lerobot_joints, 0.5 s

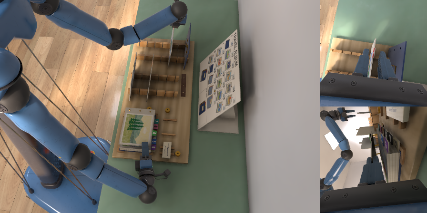R joints 15 18 44 78 -108 150, 457 -99 69, -11 99 -3, 1 -3 -100, 2. L joints 22 35 76 -33 -100 -126, 573 538 201, -6 55 -83, 99 -6 -12, 24. Torso joints 723. Base. Camera 545 -805 1399, -2 57 -82, 100 4 0
{"right_j1.pos": 14.7, "right_j2.pos": 18.4, "right_j3.pos": 44.3, "right_j4.pos": 78.4, "right_j5.pos": -107.7, "right_j6.pos": 150.4, "right_grip.pos": 2, "left_j1.pos": 21.6, "left_j2.pos": 34.5, "left_j3.pos": 76.5, "left_j4.pos": -32.7, "left_j5.pos": -99.6, "left_j6.pos": -125.8, "left_grip.pos": 26, "t1.pos": 722.9, "forward.pos": 0.0, "left.pos": 0.0, "turn_left.pos": 0.0}

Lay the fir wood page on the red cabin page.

{"right_j1.pos": 14.7, "right_j2.pos": 19.1, "right_j3.pos": 42.1, "right_j4.pos": 78.0, "right_j5.pos": -107.5, "right_j6.pos": 149.0, "right_grip.pos": 0, "left_j1.pos": 21.6, "left_j2.pos": 34.5, "left_j3.pos": 76.5, "left_j4.pos": -32.7, "left_j5.pos": -99.6, "left_j6.pos": -125.8, "left_grip.pos": 26, "t1.pos": 722.9, "forward.pos": 0.1, "left.pos": 0.0, "turn_left.pos": 0.0}
